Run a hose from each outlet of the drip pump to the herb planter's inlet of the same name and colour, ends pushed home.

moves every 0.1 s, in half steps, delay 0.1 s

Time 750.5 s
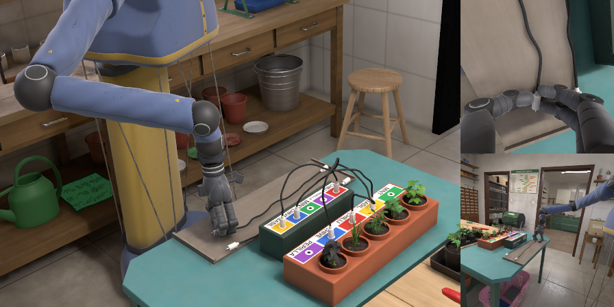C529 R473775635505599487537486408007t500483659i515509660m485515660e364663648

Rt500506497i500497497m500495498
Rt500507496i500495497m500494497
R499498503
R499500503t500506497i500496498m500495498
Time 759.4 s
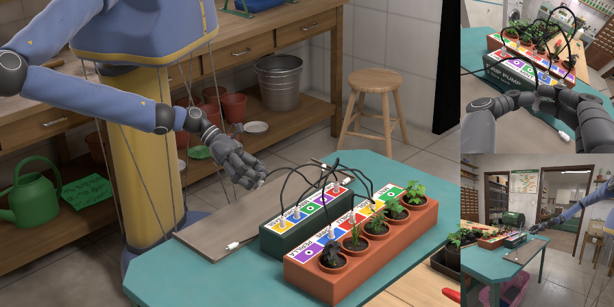C529 R505742645570546445453472416003t500485659i515509660m485514660e346663655

R533504514491522463500e552646534
R535504515490522461500e558650543
R537502515489524462500
R541504509489524464500
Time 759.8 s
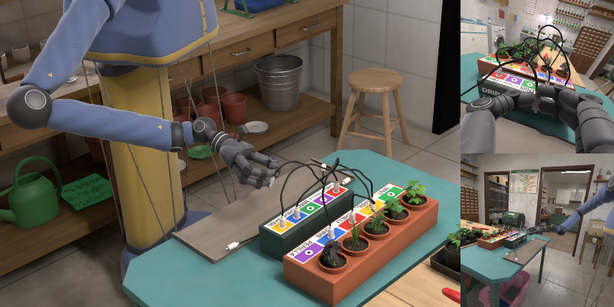C529 R513742647570524433435484426003t500485659i515509660m485514660e358693663

R547506500489524464500
R549506489491520469500
R545508478493512481500e550570540
R538508470497506491500e532534518
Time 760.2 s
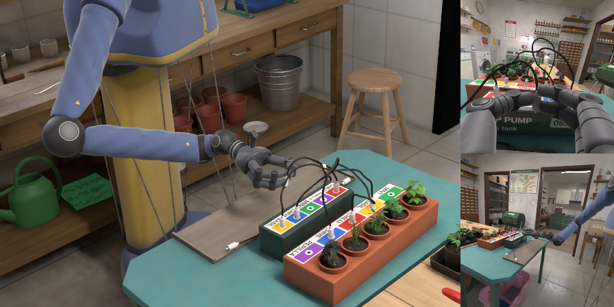C529 R523743645563504423423497437003t500485659i515509660m485514660e371715674

R531508468e524510502
R528506467e521498493
R528506467e518496491
R531506468e520496491
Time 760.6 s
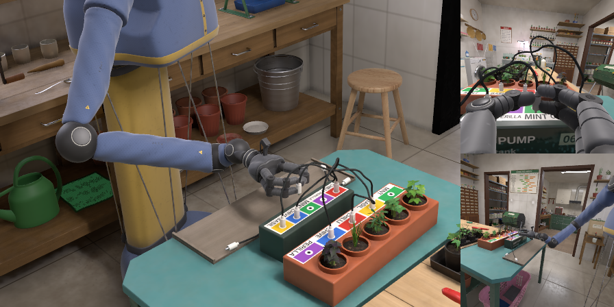C529 R530745637562502421421498438003t500485659i515509660m485514660e376716674

R529506468
R520504478
hold
hold
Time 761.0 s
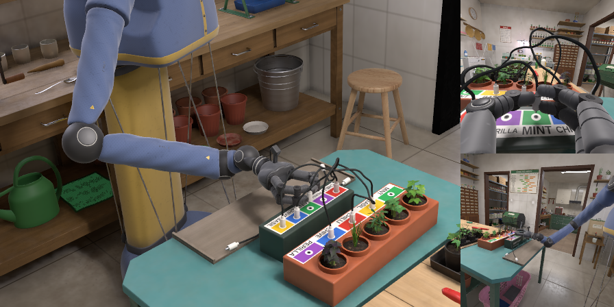C529 R535746631562502421421498438003t500485659i515509660m485514660e380716673

hold
hold
hold
hold
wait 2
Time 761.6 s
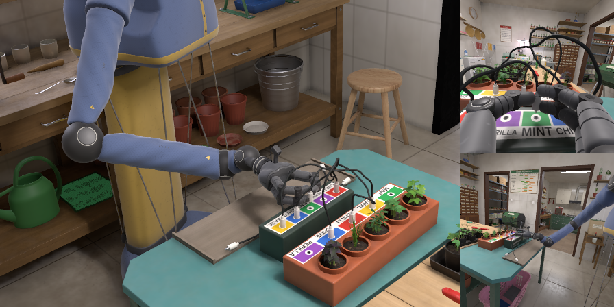C529 R535746631562502422422498438003t500485659i515509660m485514660e379716673

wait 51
R500502500
R501506497501500502500
R501508497
R500506500
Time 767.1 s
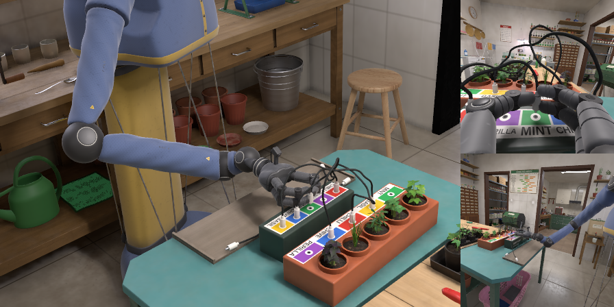C529 R535748630562503422422498438003t500485659i515509660m485514660e380716673

hold
hold
hold
hold
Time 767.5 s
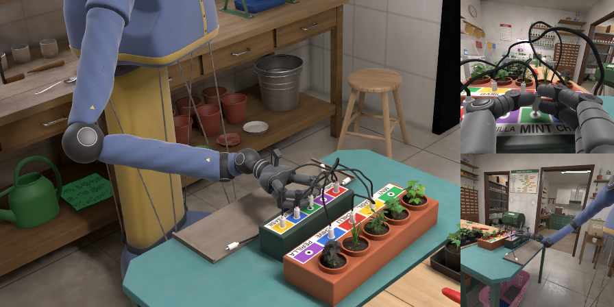C529 R535749630562503422422498438003t500485659i515509660m485514660e380717673

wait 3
R501498504499500503500
R501502504
R499506504
R499506503
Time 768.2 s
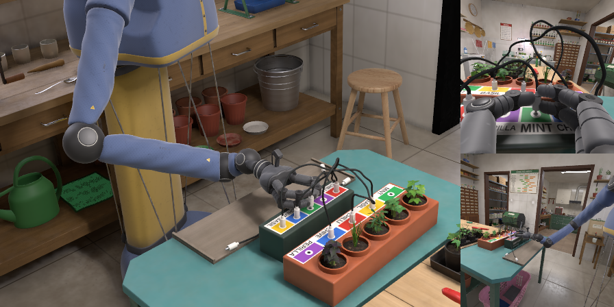C529 R535750630562503422422496438003t500485659i515509660m485514660e380717673

R499504503
hold
hold
hold
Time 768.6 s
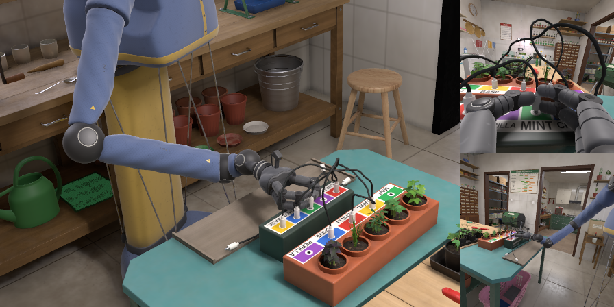C529 R535750630562503422422497438003t500485659i515509660m485514660e380717674

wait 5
R499506504
R499512504
R498516505
R498518505
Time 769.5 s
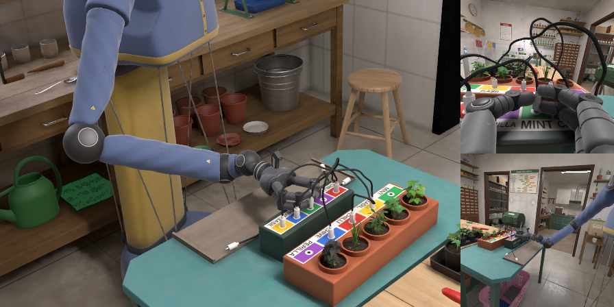C529 R535751630562503422422497438003t500485659i515509660m485514660e380718674

R498520505
R498524505
hold
hold
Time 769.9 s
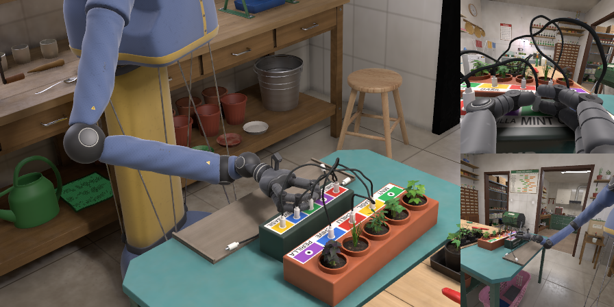C529 R535752630562503421422497438003t500485659i515509660m485514660e380718675

hold
R499508504e501496496
R501500502
R503498501
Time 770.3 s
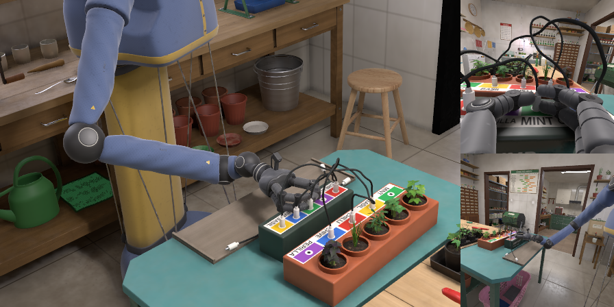C529 R535752631562503422422496438003t500485659i515509660m485514660e380718674

hold
R503498501
hold
hold
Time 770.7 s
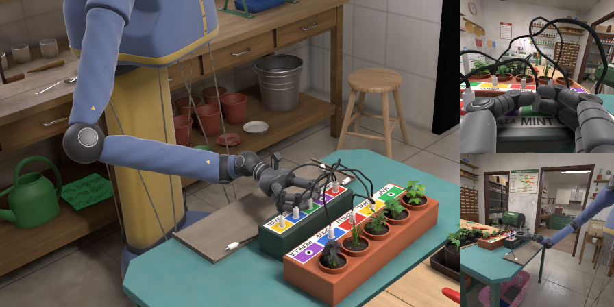C529 R535752631562504422422496438003t500485659i515509660m485514660e380718674

R501498502
R501496502t500517489i500487492m500485492
R501494502t500503496i500501497m500498497
R499494504t500498500i500506500m500501500
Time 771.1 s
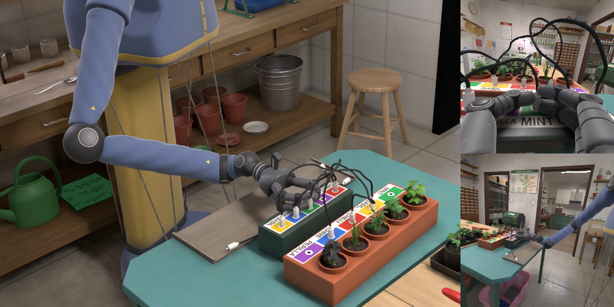C529 R535752631562504422422496438003t500485659i515509660m485514660e380718674

R494492508t500492500i500512500m500507500
R489490517t500495501i500509501m500504501
R477486531t500493500i500508500m500507500
R468486541t500497500m500503500
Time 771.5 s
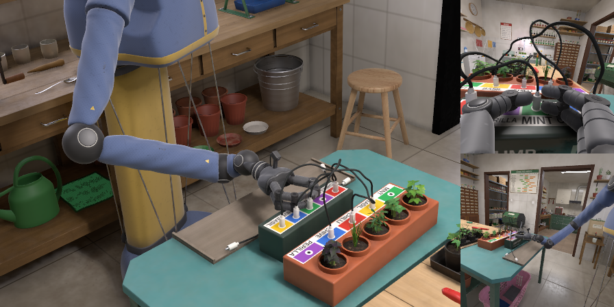C529 R533751633562504422422496438017t500480659i515519660m485519660e378718674

R476490530t500498500i500502500
R491494512
hold
hold
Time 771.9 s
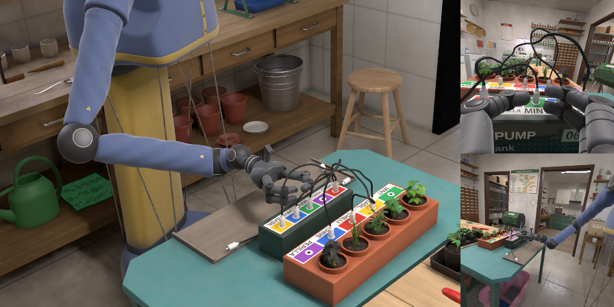C529 R529749638562504422422496438022t500477659i515521660m485521660e376718675

R469488521493484517500e437458484
R441476542487466534500t500499500i500501500m500501500e374414473
R429470551484458540500e353386469
R436474552485456541500e372372467
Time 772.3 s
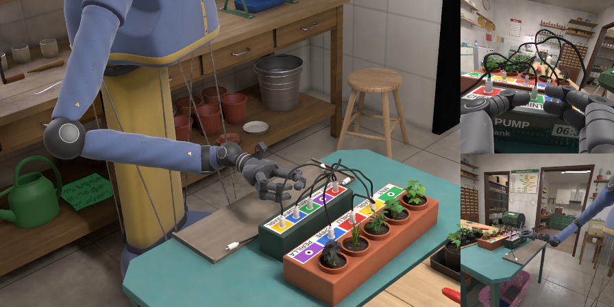C529 R522747643572510431434481428022t500477659i515522660m485521660e355704672

R458480555484454544500e409356452
R480484556484452544500e447348440
R500490555484454544500
R514494557486454543500
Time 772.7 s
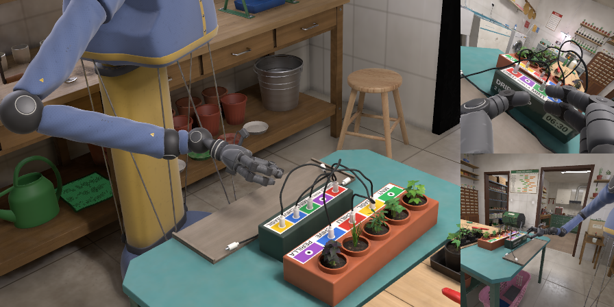C529 R515744655585528455470455416023t500476659i515522660m485522660e343678662

R526496556486454543500
R532498554486456543500
R535500551487458541500
R534500547487460541500
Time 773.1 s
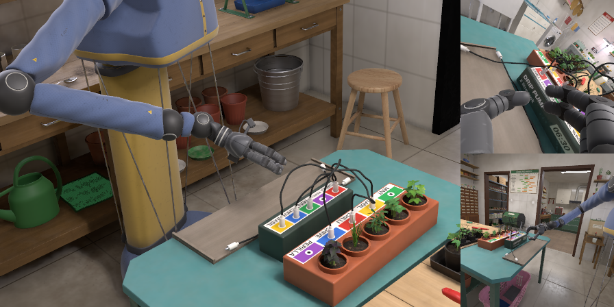C529 R520745667583550476511442419023t500476659i515522660m485522660e348668656

R534500547488462538500
R535498545488464538500
R534498543487464536500
R532498544489466536500
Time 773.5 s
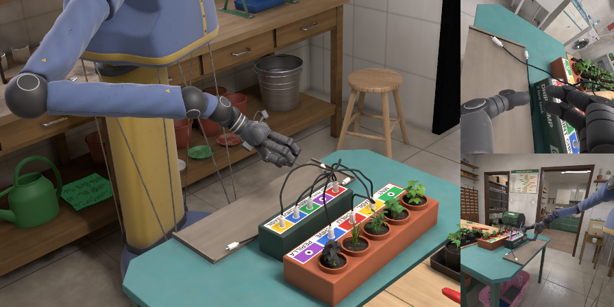C529 R528746677572569491547443433023t500476659i515522660m485522660e363673652

R533500546489466536500e620530481
R536500547487466536500e638526481
R536500549485466537500
R537500551486466539500
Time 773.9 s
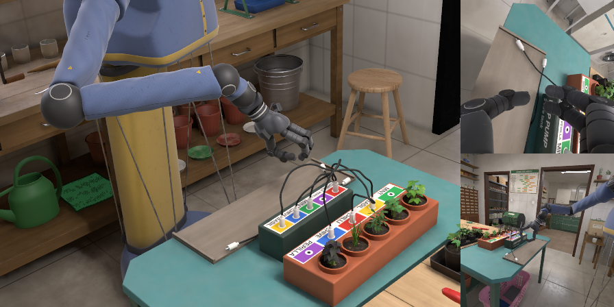C529 R534748686554584500574452453023t500476659i515522660m485522660e390680648

R543504555487466536500
R550514563487468534500
R549524567490476527500e653492512
R547530566493488517500e618470505
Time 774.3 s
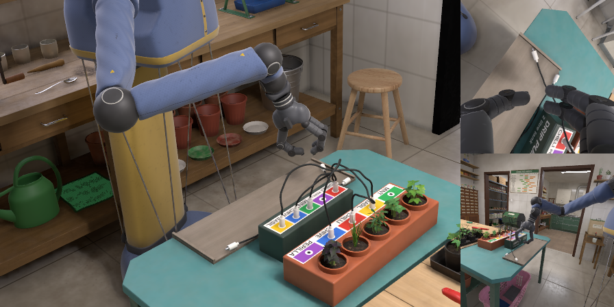C529 R544752700531595503593471478023t500476659i515522660m485522660e423682650

R540534560496496508500e585466502
R538536559499498503500e569472503
R526526544e546478503
R512510521
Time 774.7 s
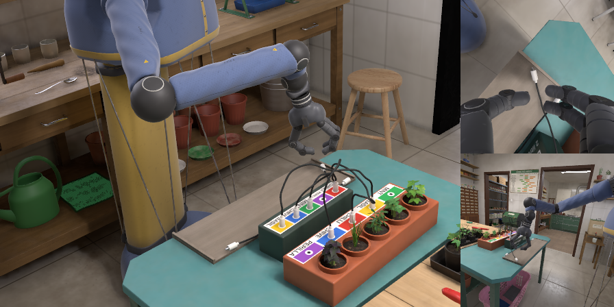C529 R552759711527596502595474481023t500476659i515522660m485522660e440675651

hold
hold
R499500503
R500518506502506499500e499496498
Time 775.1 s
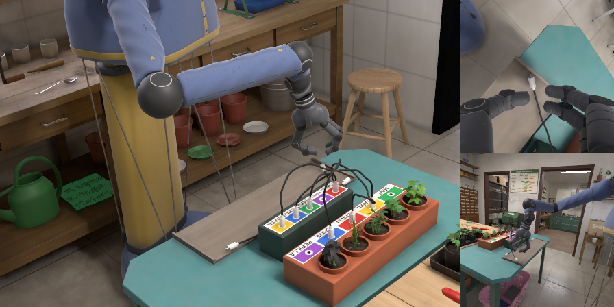C529 R553760712527596502595474481023t500476659i515522660m485522660e440675651

R501538508503514501500e503492497
R503544508504516501500e501504502
R503540508504512499500
R498532507502508499500
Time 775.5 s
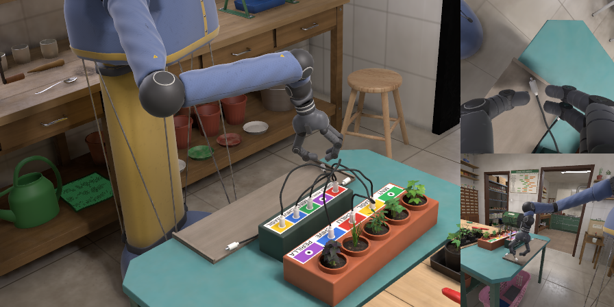C529 R553768713527596502593475472023t500476659i515522660m485522660e441676651

R499522504
R499520503
R499516503
R499508503
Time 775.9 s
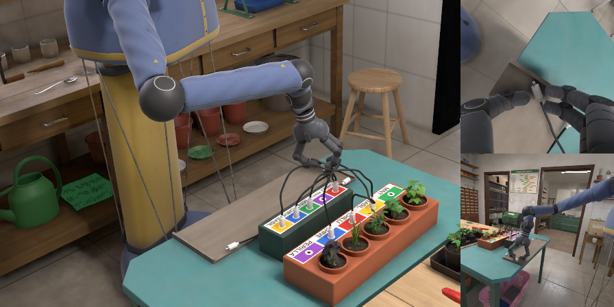C529 R553774713527596502592475469023t500476659i515522660m485522660e440679652

hold
hold
R501498502500498500500
R503498501500496500500t500505500i500496500m500496500
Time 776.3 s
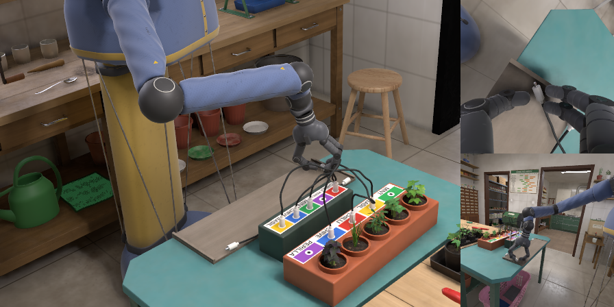C529 R553775713527596502592475470023t500476659i515522660m485522660e440679652

Ri500495500m500495500
Rt500505500i500495500m500495500
Rt500503500i500495500m500495500
R499498503t500503500i500495500m500495500
